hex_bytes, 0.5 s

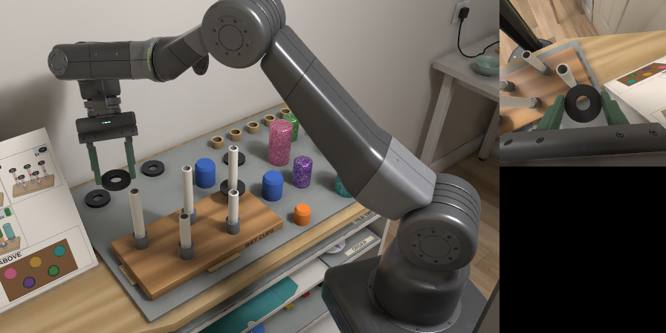R -244 656 798, 16 85 -50, -95 -1 -32, 55. Base. Camera 839, 2 62 79, 100 -3 0

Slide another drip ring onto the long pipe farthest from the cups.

ADB6AB820800800800973800800800
